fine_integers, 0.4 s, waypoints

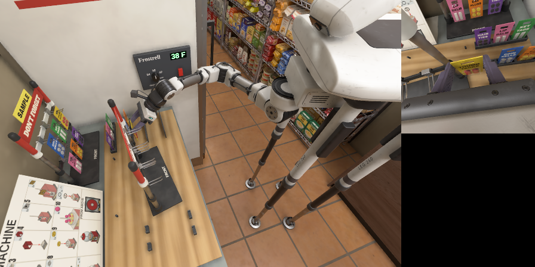R 870 60 1069, 70 32 -64, 43 -90 1, 55. Base. Camera 529 583 1683, 5 -62 -78, -100 -6 -1
87014,5964,106869,-26272,-5927,-12324,5467,0,0,0

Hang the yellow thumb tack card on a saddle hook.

76395,11920,114678,-25585,-7242,-11953,5245,-11,12,1
